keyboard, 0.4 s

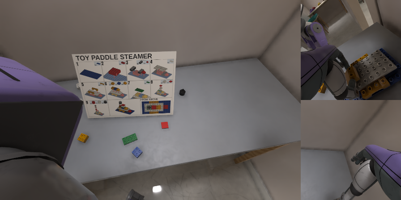R 381 15 204, 0 100 0, 50 0 87, 96, tips 15 -12 123, 21 106 124, 4 106 125, -13 107 122. L -441 572 225, 0 100 2, -26 -2 97, 16, tips 17 -25 107, 17 -67 108, 6 -44 63, -10 -43 56. Base. Head 30 55. Camera 614, 0 82 57, 100 0 0

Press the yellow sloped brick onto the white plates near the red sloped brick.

L> f5 x15
